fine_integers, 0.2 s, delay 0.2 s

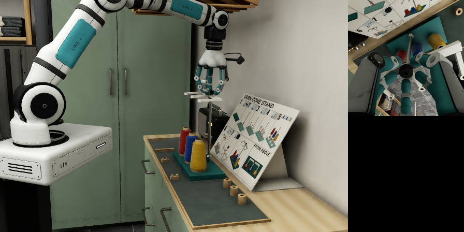R 423 497 303, -5 9 -99, -79 -62 -1, 35, tips 0 -25 147, 24 -8 146, 15 20 147, -15 21 146, -25 -8 146. Base. Camera 691 -740 463, -31 93 -20, 95 32 1
42292,49709,30265,-27717,13471,1366,3458,0,-2523,14680,2425,-827,14633,1478,2046,14672,-1480,2062,14616,-2461,-751,14640,0,0,0

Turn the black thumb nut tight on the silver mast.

42259,49605,30211,-27687,13584,1376,3070,0,-2123,14680,2125,-727,14633,1278,1746,14672,-1380,1862,14616,-2161,-651,14639,-12,15,0
